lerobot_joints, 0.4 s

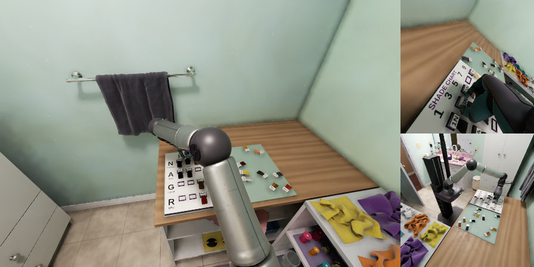R joints -22 49 12 62 -42 90 125, 603 173 56, 0 0 -100, 9 -100 0, 9, tips 15 29 124, 15 62 126, 6 45 62, -10 43 56, -22 42 51. Torso joints 519. Base. Camera 29 148 639, 79 -6 -61, -7 -100 0
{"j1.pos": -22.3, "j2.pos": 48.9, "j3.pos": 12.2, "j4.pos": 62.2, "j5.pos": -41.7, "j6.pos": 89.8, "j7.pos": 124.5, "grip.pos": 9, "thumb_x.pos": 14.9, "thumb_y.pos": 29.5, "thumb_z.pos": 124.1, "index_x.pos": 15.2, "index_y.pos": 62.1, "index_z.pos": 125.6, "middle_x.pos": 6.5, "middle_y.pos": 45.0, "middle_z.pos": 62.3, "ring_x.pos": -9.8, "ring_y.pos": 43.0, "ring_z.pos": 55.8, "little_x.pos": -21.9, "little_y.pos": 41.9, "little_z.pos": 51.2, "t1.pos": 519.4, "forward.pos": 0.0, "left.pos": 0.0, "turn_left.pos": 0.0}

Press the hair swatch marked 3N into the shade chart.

{"j1.pos": -22.2, "j2.pos": 49.0, "j3.pos": 12.2, "j4.pos": 62.3, "j5.pos": -41.7, "j6.pos": 89.5, "j7.pos": 124.5, "grip.pos": 0, "thumb_x.pos": 17.0, "thumb_y.pos": 44.5, "thumb_z.pos": 119.7, "index_x.pos": 17.9, "index_y.pos": 45.3, "index_z.pos": 119.7, "middle_x.pos": 6.5, "middle_y.pos": 45.1, "middle_z.pos": 62.4, "ring_x.pos": -10.0, "ring_y.pos": 42.4, "ring_z.pos": 56.0, "little_x.pos": -21.5, "little_y.pos": 42.0, "little_z.pos": 51.3, "t1.pos": 519.4, "forward.pos": 0.0, "left.pos": 0.0, "turn_left.pos": 0.0}
